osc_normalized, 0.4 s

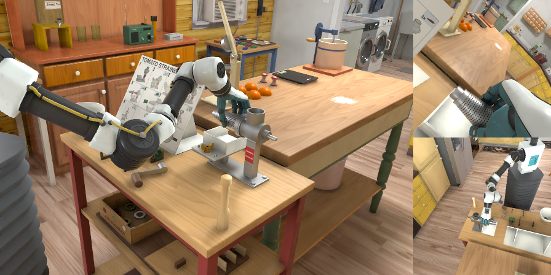R 519 -589 167, 7 -8 -99, 91 -39 9, 36, tips 16 21 124, 20 71 125, 4 72 126, -12 74 122, -28 73 109. Base. Camera -540 -807 620, 87 24 -43, 29 -96 4

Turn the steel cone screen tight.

[0.008, -0.002, 0.009, -0.296, -0.511, 0.012, 0.56, 0.000, 0.000, 0.000, 0.000, 0.000, 0.000, 0.000, 0.000, 0.000, 0.000, 0.000, 0.000, 0.000, 0.000, 0.000, 0.000, 0.000, 0.000]
